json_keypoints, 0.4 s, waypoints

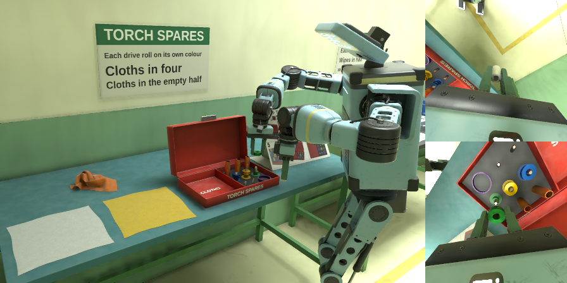R 438 35 132, 1 1 -100, 94 34 1, 35. L 304 365 183, 1 1 -100, 0 100 1, 18. Base. Camera 290 1472 665, 23 -92 -32, -97 -25 4
{"right": {"points": [436.6, 33.8, 251.6, 412.2, 25.6, 131.2, 464.0, 44.2, 132.0]}, "left": {"points": [303.1, 363.5, 303.3, 303.8, 383.9, 183.5, 303.7, 345.7, 183.1]}, "base": [0.0, 0.0, 0.000]}

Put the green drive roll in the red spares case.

{"right": {"points": [435.7, 33.4, 220.8, 415.9, 26.9, 100.5, 458.3, 42.1, 101.2]}, "left": {"points": [302.9, 363.5, 303.0, 303.5, 381.4, 183.2, 303.5, 348.1, 182.9]}, "base": [0.0, 0.1, 0.000]}
